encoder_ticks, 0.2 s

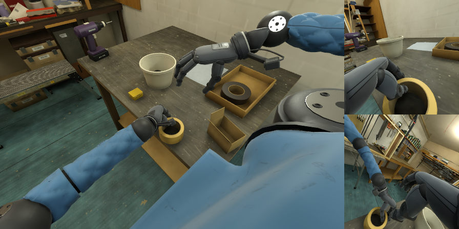R joints 78 119 -75 138 132 -36 -40, 314 -347 274, 22 27 -94, 71 61 35, 67, tips 16 5 123, 27 88 125, 6 89 125, -16 89 121. L joints 60 -19 -93 61 24 -35 82, 410 -333 37, -12 -51 -85, -86 49 -17, 7, tips 16 -31 123, 24 -54 125, 6 -55 125, -13 -49 121. Torso joints 421. Camera 96 -57 552, 48 -45 -75, -69 -73 0
2935,3402,1200,3618,3553,1633,1594,67,16,5,123,27,88,125,6,89,125,-16,89,121,2736,1830,986,2736,2318,1651,2977,7,16,-31,123,24,-54,125,6,-55,125,-13,-49,121,421

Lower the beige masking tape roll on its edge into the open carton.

2942,3399,1190,3612,3560,1628,1576,68,16,5,123,27,89,125,6,90,125,-16,89,121,2745,1842,1001,2765,2332,1641,2977,0,21,-64,109,22,-33,114,6,-43,119,-13,-45,120,421
